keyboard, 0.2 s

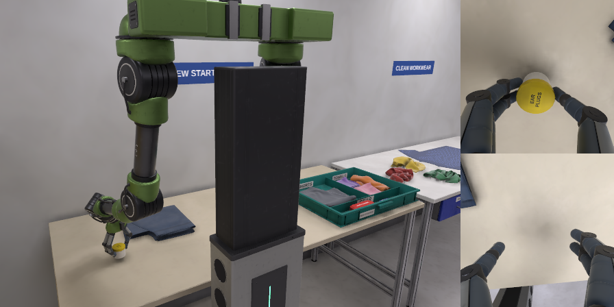R 42 665 1454, -6 100 6, 90 3 44, 105, tips 0 -62 145, 12 60 147, -12 60 147. L -459 768 1224, 0 100 0, 59 0 80, 44, tips 0 30 145, 12 -31 146, -12 -31 146. Base. Camera 815, 0 28 96, 100 0 0

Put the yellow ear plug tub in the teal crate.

R> x1 L> d26 s2 e2 x15
